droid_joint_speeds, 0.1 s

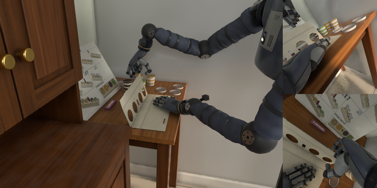R joints 43 31 -31 88 38 -96 29, 578 -247 927, -32 2 -95, 94 -5 -32, 29, tips 16 16 107, 16 78 106, 6 44 74, -10 40 66, -21 39 60. L joints 14 -1 -59 76 -3 -23 28, 422 -211 754, 18 -43 -88, -69 59 -43, 30, tips 55 -104 74, 27 -143 97, 4 -153 102, -18 -145 98, -40 -123 85. Torso joints 740. Base. Camera 394 803 1302, 16 -90 -40, -99 -17 -1

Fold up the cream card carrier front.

[0.46, -0.34, -0.11, -1.02, -0.07, 0.24, -0.34, 0.65, 0.000, 0.000, 0.000, 0.000, 0.000, 0.000, 0.000, 0.000, 0.000, 0.000, 0.000, 0.000, 0.000, 0.000, 0.000, -0.02, 0.00, 0.01, 0.03, -0.03, -0.01, 0.00, 0.69, 0.000, 0.000, 0.000, 0.000, 0.000, 0.000, 0.000, 0.000, 0.000, 0.000, 0.000, 0.000, 0.000, 0.000, 0.000, 0.000, 0.000, 0.000, 0.00]
